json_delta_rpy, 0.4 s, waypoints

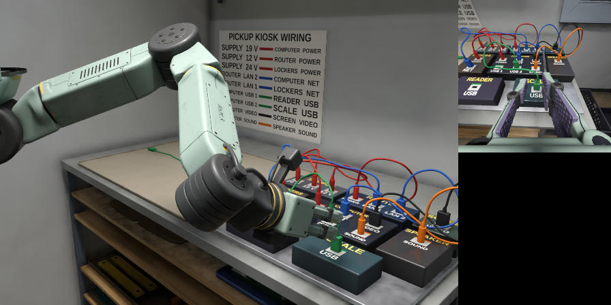R 548 -487 918, 90 3 -44, 3 -100 1, 27. Base. Camera 36 -839 1207, 65 71 -28, 74 -67 -1

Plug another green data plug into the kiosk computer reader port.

{"arm": {"position": {"x": 19.9, "y": 45.4, "z": 97.7}, "rotation": {"roll": -0.8, "pitch": 24.2, "yaw": 14.2}}, "base": {"forward": -0.1, "left": 0.0, "turn_left": 0.0}}
